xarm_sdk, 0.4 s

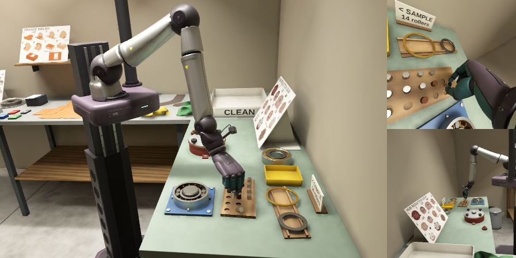R 539 182 911, 0 0 -100, 100 0 0, 4, tips 15 33 124, 16 59 125, 7 44 72, -10 41 64, -21 40 58. Base. Camera 1113 -409 1461, -74 56 -37, 62 78 -6
arm.set_servo_cartesian([538.6, 182.2, 911.4, 179.9, -0.2, 90.0])
arm.set_gripper_position(35)
arm.move_thumb(15.4, 32.5, 123.8)
arm.move_index(15.7, 58.9, 125.2)
arm.move_middle(6.6, 44.1, 72.1)
arm.move_ring(-10.2, 40.7, 64.4)
arm.move_little(-21.5, 39.6, 57.9)
base.move(0.0, 0.0, 0.0)

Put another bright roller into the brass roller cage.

arm.set_servo_cartesian([450.6, 146.3, 938.2, 179.8, 0.0, 84.5])
arm.set_gripper_position(0)
arm.move_thumb(16.4, 43.6, 120.8)
arm.move_index(17.8, 49.4, 121.8)
arm.move_middle(6.6, 44.1, 68.3)
arm.move_ring(-10.2, 40.6, 60.1)
arm.move_little(-20.7, 40.1, 54.4)
base.move(0.1, 0.0, 0.0)
